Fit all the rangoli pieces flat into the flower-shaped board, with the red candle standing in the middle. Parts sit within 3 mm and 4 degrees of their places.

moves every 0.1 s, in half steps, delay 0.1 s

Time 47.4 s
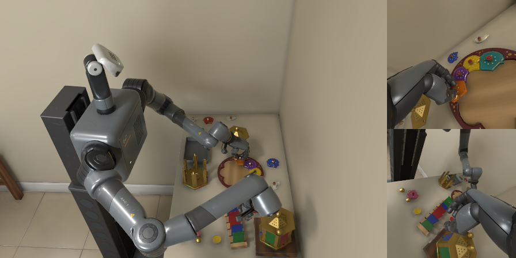C542 R529763426500600500469500595021t517528624i525566625m506565624r487540566e457715377 L536806533499600509401500484005t517462622i525441624m506442624r486457557e444758585

L500512500
L500510500
L500506500500500498500
L500506500
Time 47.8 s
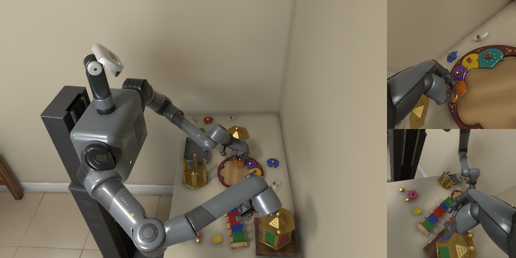C542 R529763426500600500469500595021t517528624i525566625m506565624r487540566e457715377 L536808533500600509401501484005t517462622i525441624m506442624r486457557e443759585

L500504500
L502502498
L502502498
L500504500496502497500
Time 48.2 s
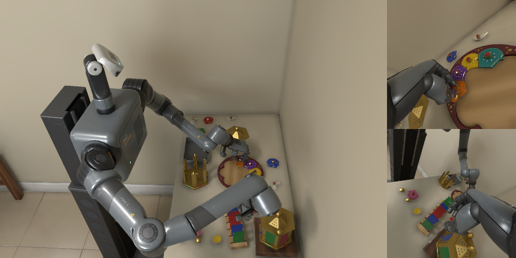C542 R529763426500600500469500595021t517528624i525566625m506565624r487540566e457715377 L537809533500600509401502484005t517462622i525441624m506442624r486457557e443759584

L498504502491502493500
L497504504489500490500
L495504505491500493500
hold
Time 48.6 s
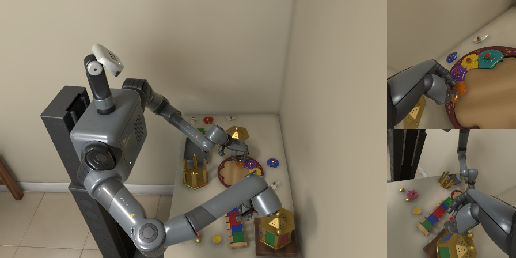C542 R529763426500600500469500595021t517528624i525566625m506565624r487540566e457715377 L536810534506600502401506484005t517462622i525441624m506442624r486457557e439759586

L500500500498502498500
hold
L500500500500500500500
hold
L500502500
L500504500t502485494i499510496m500509496
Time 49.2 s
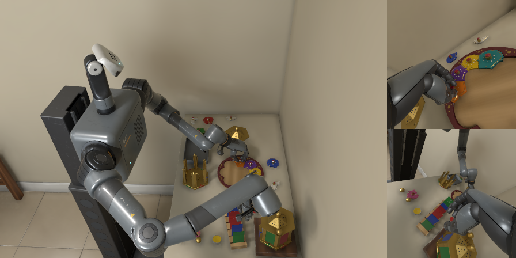C542 R529763426500600500469500595021t517528624i525566625m506565624r487540566e457715377 L537810534506600502401506485005t517462622i525441624m506442624r486457557e438759586

L500504500t501495499i500504499m500503499
Lt500501500i500499500m500499500
Lt500501500i500499500m500499500
L500504500t500502500i500498500m500498500
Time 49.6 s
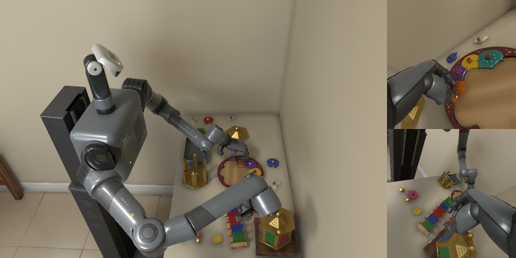C542 R529763426500600500469500595021t517528624i525566625m506565624r487540566e457715377 L537810534506600502401506485008t517464622i525439625m506440624r486457557e438759586

Lt500502500i500498500m500498500
Lt500503500i500497500m500497500
Lt500504500i500498500
L500502500
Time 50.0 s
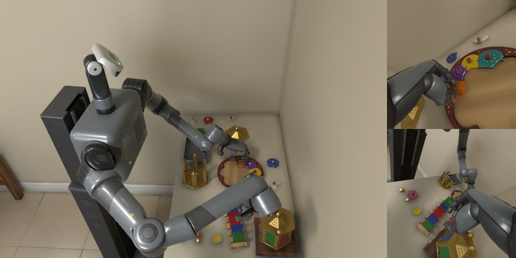C542 R529763426500600500469500595021t517528624i525566625m506565624r487540566e457715377 L537810534506600502401506485013t517466621i525436625m506437624r486457557e438759586

L500494500t500504501
L500484500t500504501
L499464504500498500500r500501502e504488513
L496448515500490500500t500502501i500499500m500499500r500501505
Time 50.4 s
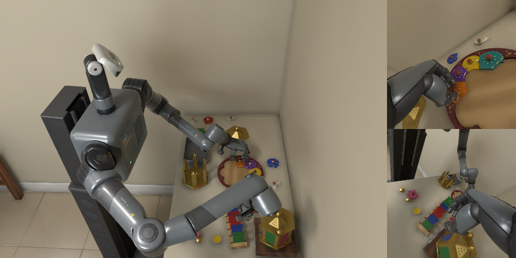C542 R529763426500600500469500595021t517528624i525566625m506565624r487540566e457715377 L537805534506600502402506483017t517470622i525436625m506437624r487458558e439758587

L480454548498470502500t500502501m500498500r500501505
L465472582500448502500r500501506
L456488600500436502500r500501505
L453496608500430502500e454506497
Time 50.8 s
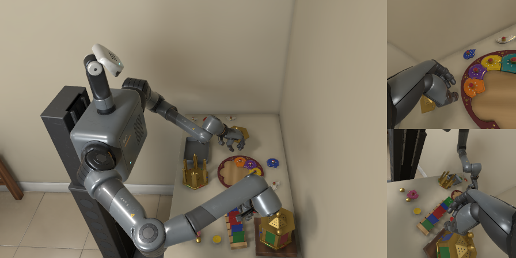C542 R529763426500600500469500595021t517528624i525566625m506565624r487540566e457715377 L529800552504600502415505447020t516471623i525435625m506435624r487460565e431758588

L453500608500430502500r500500502e458506495
L454500610500430502500e463510490
L454500610500430502500e468512485
L452500610500430502500e476512484
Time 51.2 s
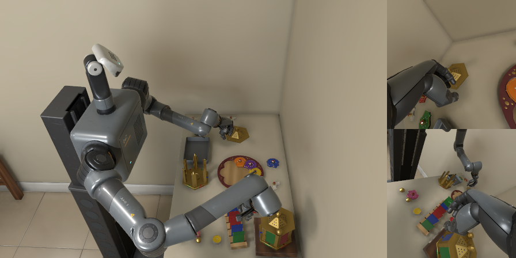C542 R529763426500600500469500595021t517528624i525566625m506565624r487540566e457715377 L519799575502600502452503412020t516471623i525435625m506435624r487460566e423759587

L452498610500430502500e482512483
L452500610498430502500e489512482
L453500608498430502500e497512483
L452502610500430502500e504512485
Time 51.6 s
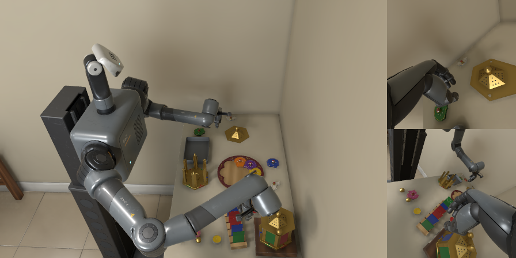C542 R529763426500600500469500595021t517528624i525566625m506565624r487540566e457715377 L511799596500600500496500400020t516471623i525435625m506435624r487460566e420762583

L455504606500432500500e512512488
L459512595500438500500e516510490
L469526568500454500500e515506492
L482534538502474500500
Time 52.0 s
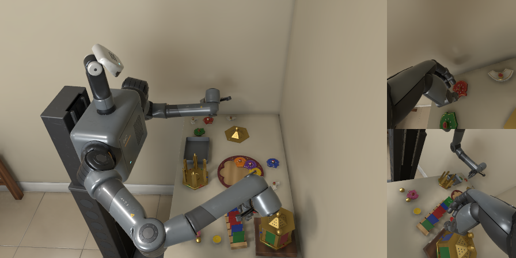C542 R529763426500600500469500595021t517528624i525566625m506565624r487540566e457715377 L503802615500600499538499408020t516471623i525435625m506435624r487460566e422764581

L491526517502488500500
hold
hold
hold
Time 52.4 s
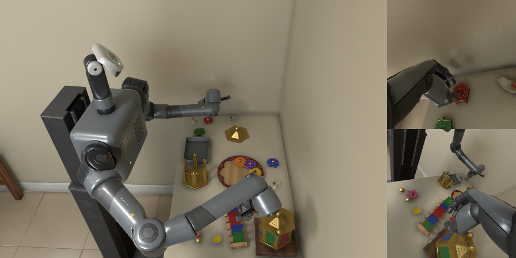C542 R529763426500600500469500595021t517528624i525566625m506565624r487540566e457715377 L502805617500600500543500410020t516471623i525435625m506435624r487460566e423764580

L504516501
L506532503
L504534501
L500526500t500499500i500502500m500502500
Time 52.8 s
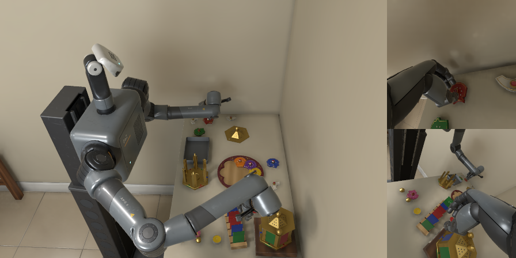C542 R529763426500600500469500595021t517528624i525566625m506565624r487540566e457715377 L503811618500600500543500410020t516471623i525435625m506435624r487460566e424765579

L500518500t501495499i500503499
L498512500t500499500i500501500
Lt501495499i500503499m500502499
Lr500500498
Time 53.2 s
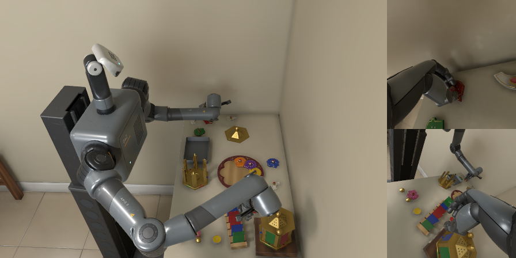C542 R529763426500600500469500595021t517528624i525566625m506565624r487540566e457715377 L502813618500600500543500410014t517468623i525438624m506437624r487460566e423765579

Lr500500497
hold
hold
hold
hold
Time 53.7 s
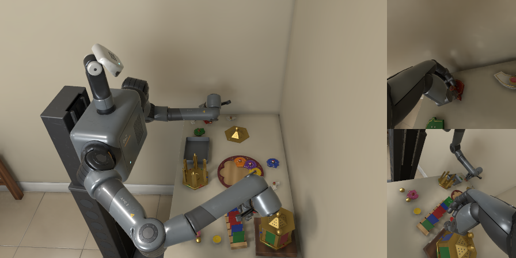C542 R529763426500600500469500595021t517528624i525566625m506565624r487540566e457715377 L502813618500600500543500410012t517466622i525439624m506438623r487460564e423765579

L500498500
L502472498500502500500
L507442493502508500500t500498500i500501500m500501500
L527424470502528498500t500497499i500501500m500502500r500500499e497486522
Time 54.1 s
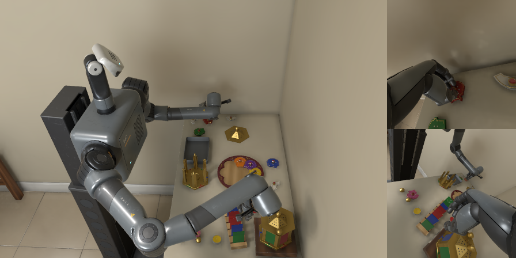C542 R529763426500600500469500595021t517528624i525566625m506565624r487540566e457715377 L503807617500600501541501409010t518465622i525439623m506438623r487460564e423764580

L547424445500550498500t499500501i500501501m500502501r500500503e496480528
L545446444500552500500i500501501m500502501
L523480471500528500500t499500502i500502501m500503501
L507498493500508500500t500498501i500504501m500504501
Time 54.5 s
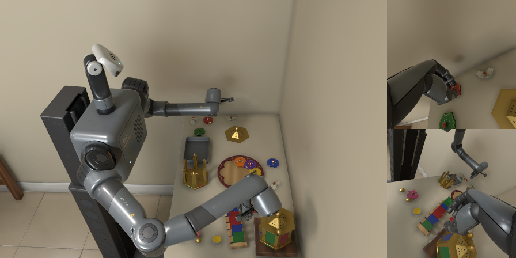C542 R529763426500600500469500595021t517528624i525566625m506565624r487540566e457715377 L511796607501600501512501401008t517465623i525441625m506441624r487460566e423761584

Lt500496500i500505500m500505500
L500500502t500495500i499506500m500505500
Lt500495500i500505500m500505500
L495498503500496500500t500505500i500495500m500495500
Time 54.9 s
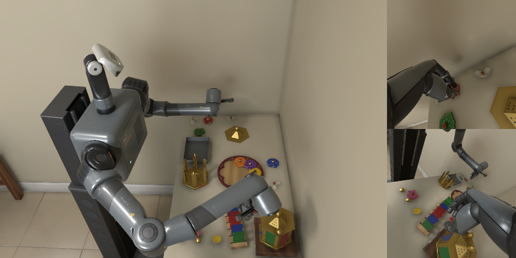C542 R529763426500600500469500595021t517528624i525566625m506565624r487540566e457715377 L511796608501600501511501401000t517460624i524447626m506447625r487460566e423761584

L485498516500484500500t500510500i501487501m500490500
L473504532500470502500
L460520546498458502500i500495499m500495500
L459536544498458502500
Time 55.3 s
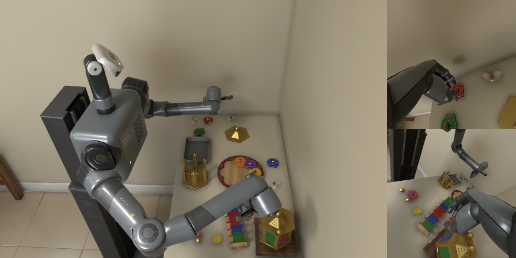C542 R529763426500600500469500595021t517528624i525566625m506565624r487540566e457715377 L504798615501600500535500406017t517469624i525436625m506437625r487460566e423763582

L476544527500474502500
L493540509500488500500t500502500i500498500m500498500
L500524502
Lm500498500
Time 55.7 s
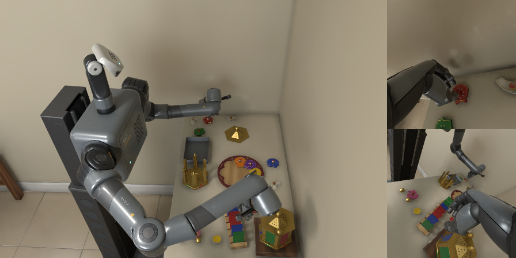C542 R529763426500600500469500595021t517528624i525566625m506565624r487540566e457715377 L503805618500600500543500410020t516471624i525435625m506435625r487460566e424764579

hold
hold
hold
L498514500e495498503
L496530501
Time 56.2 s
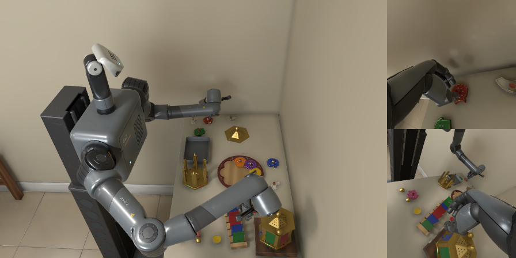C542 R529763426500600500469500595021t517528624i525566625m506565624r487540566e457715377 L502807617500600500543500410021t516471624i525434625m506434625r487460566e423764580

L496532501
L498526500t500499500i500501500
L500518500i500502500m500502500
L500512500
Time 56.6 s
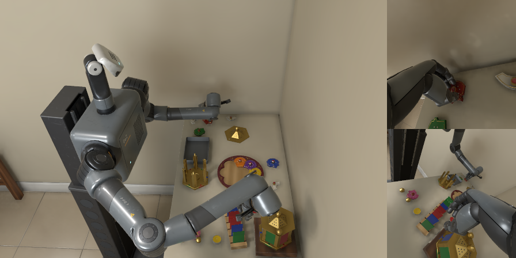C542 R529763426500600500469500595021t517528624i525566625m506565624r487540566e457715377 L502812618500600500543500410020t517471624i525435625m506435625r487460566e423765579

hold
hold
Lt500497500i500503500m500503500
Lt500495500i499506500m500505500
Lm500505500
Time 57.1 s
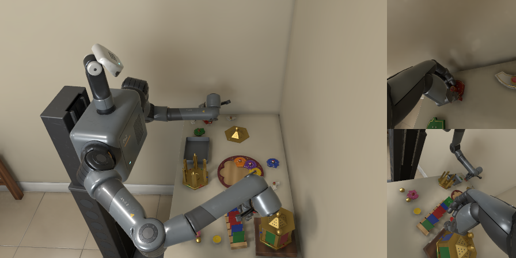C542 R529763426500600500469500595021t517528624i525566625m506565624r487540566e457715377 L502812618501600500543500410016t516470624i525438625m506438625r487460566e423765579

Lt500494500i499506500m500505500
Lt500494500i500501500m500501500
Lt501498499i500503499m500501499
Lt502488496i499507497m500506497r500500499
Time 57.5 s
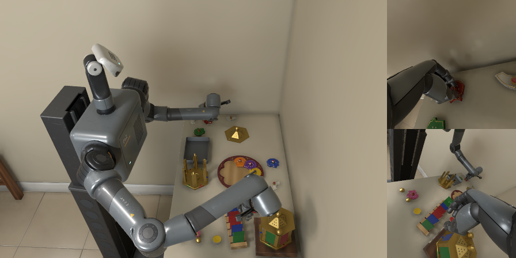C542 R529763426500600500469500595021t517528624i525566625m506565624r487540566e457715377 L502812618501600500543500410009t516466624i525441625m506441625r487460566e423765579

Lt503478491i499513495m500512494r500500497
Lt504472487i499516493m500514493
Li499515494r500500497
Lt503473488i499515494r500500497
Lr500500497
Lr500500497
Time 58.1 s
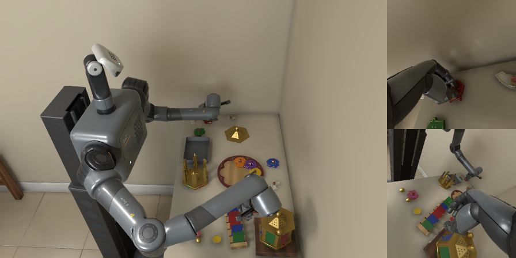C542 R529763426500600500469500595021t517528624i525566625m506565624r487540566e457715377 L502813618500600500543500410005t516464623i524443624m506443624r487459561e423765579

L500498500
L500474500500502500500r500499497
L505446495502506500500
L522428475502524498500e497486520
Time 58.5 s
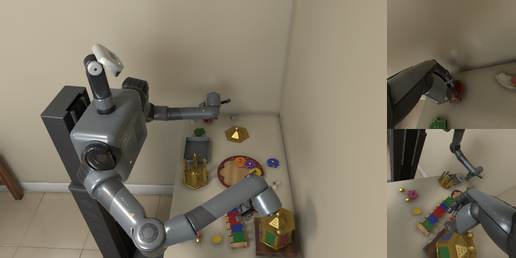C542 R529763426500600500469500595021t517528624i525566625m506565624r487540566e457715377 L503805617500600501539501408005t516464623i524443625m506442624r487459558e423764579

L542426452500544498500r500499499e496482526
L555440436500560498500e498480526
L558460430500566498500e498482524
L556476426500568498500e496482524
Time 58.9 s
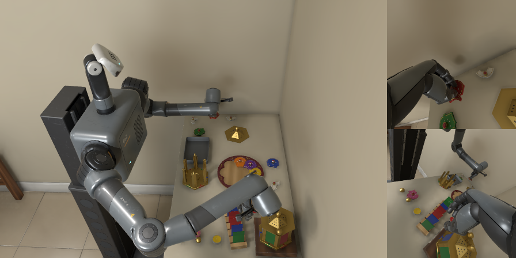C542 R529763426500600500469500595021t517528624i525566625m506565624r487540566e457715377 L513794605502600501502501400005t516464623i524443624m506442624r486458557e422760585

L552484425500570498500
L549490423500570498500
L545494422498570498500
L543498422498570498500e498476524
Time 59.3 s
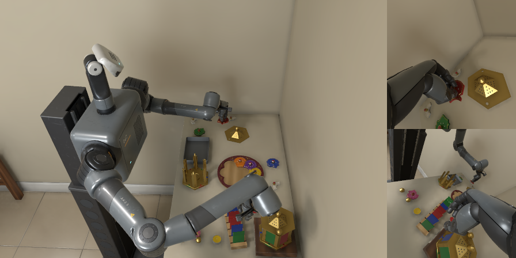C542 R529763426500600500469500595021t517528624i525566625m506565624r487540566e457715377 L523792588503600500451502413005t516464623i524443624m506442624r486458557e422757589

L539500421498570498500
L535500420496570497500
L533500420497570495500
L529500418497570495500
